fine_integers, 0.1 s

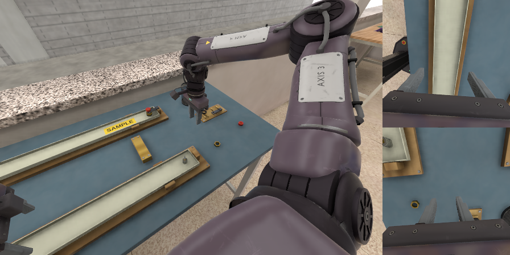R 483 -396 85, 0 1 -100, 99 -12 -1, 39. L 430 175 114, 0 0 -100, 99 -12 0, 92. Base. Camera 117 -55 525, 53 -47 -70, -66 -75 0
48345,-39616,8475,-23481,-20747,-21,3935,43023,17482,11355,-23553,-20778,2,9186,0,0,0

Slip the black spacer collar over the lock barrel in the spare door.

50840,-44177,8504,-23531,-20780,7,3935,43031,17505,11340,-23554,-20782,10,9186,3,-4,-2
